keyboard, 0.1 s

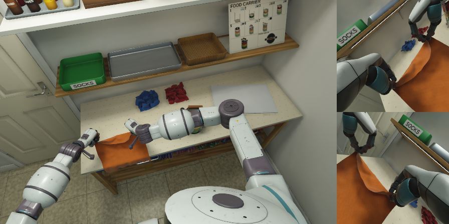R -245 1073 616, -6 97 24, -64 -22 73, 0, tips 23 51 151, 30 70 154, 6 68 153. L -476 1073 552, -7 97 24, -18 23 -96, 0, tips 21 -53 151, 29 -68 154, 6 -68 152. Base. Camera 2036, -2 81 58, 100 2 0

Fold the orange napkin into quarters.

R> a1 f6 w2 i1 L> f5 w3 i1
